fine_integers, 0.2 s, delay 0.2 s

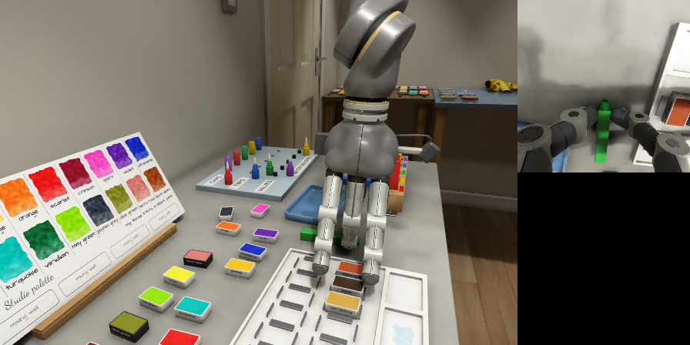R 235 398 25, 2 5 -100, -71 70 1, 14, tips 0 -19 176, 30 121 160, 0 18 179, -30 124 157. Base. Camera -135 738 302, 84 -42 -34, -46 -89 -4
23457,39793,2483,-11960,28608,501,1353,0,-1926,17633,3034,12147,15990,0,1757,17873,-3034,12441,15705,0,0,0

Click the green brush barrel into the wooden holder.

24116,38933,5644,-11216,30056,-4,0,0,1151,15916,3034,11214,16710,0,-2823,14921,-3034,11422,16524,-2,0,-1
